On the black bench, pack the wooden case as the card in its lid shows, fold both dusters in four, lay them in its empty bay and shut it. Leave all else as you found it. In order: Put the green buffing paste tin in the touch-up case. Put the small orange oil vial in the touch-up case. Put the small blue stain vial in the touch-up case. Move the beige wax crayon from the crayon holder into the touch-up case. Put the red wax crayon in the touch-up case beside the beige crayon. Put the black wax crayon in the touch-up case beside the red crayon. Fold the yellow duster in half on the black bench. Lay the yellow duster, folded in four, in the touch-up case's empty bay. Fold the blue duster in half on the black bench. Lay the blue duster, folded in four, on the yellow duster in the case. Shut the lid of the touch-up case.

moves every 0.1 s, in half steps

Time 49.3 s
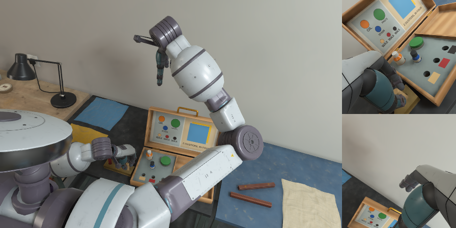C542 R503634467500600500525500597119t521486652i530630654m506630655e570647383 L463757435500600500439500421009t521458653i530428655m506430654e340746402

Lt501489498
Li500506498m500502499
hold
hold
L500482500e503492514
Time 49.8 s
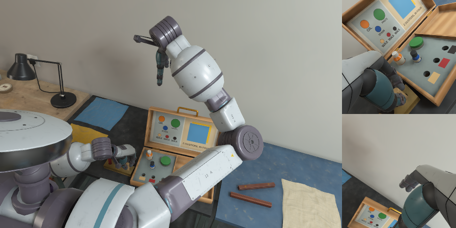C542 R503634467500600500525500597119t521486652i530630654m506630655e570647383 L463757435500600500439500421007t521456654i530428655m506429654e340746402

L504464499
L513442495
L529436491
L554446484
L575468478
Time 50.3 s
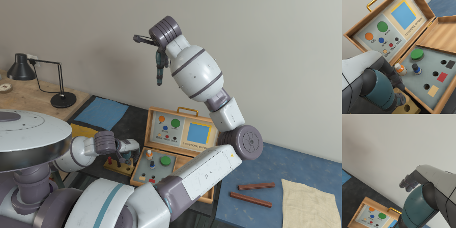C542 R503634467500600500525500597119t521486652i530630654m506630655e570647383 L470744432501600500439501421007t521456654i530428655m506429654e349744408

L583498474e588506514
L575516476500502502500
L550528485i499507498
L527530491t500491497i499508497m500503499
L509520496t501490497
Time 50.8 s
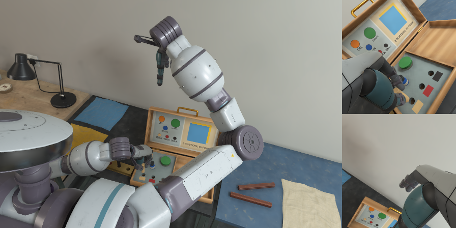C542 R503634467500600500525500597119t521486652i530630654m506630655e570647383 L483749428499600500438500422007t521456654i530429655m505429654e364746409

L502508498t501492498i500507498
Li500506498m501502499
hold
hold
L500502500
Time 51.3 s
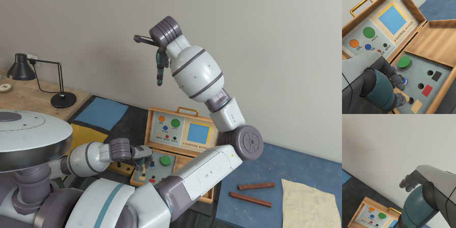C542 R503634467500600500525500597119t521486652i530630654m506630655e570647383 L484749428500600500438500422007t521457654i530429655m506429654e364746408

L500506498
L501510496
L501512496
L501512496
L501512496
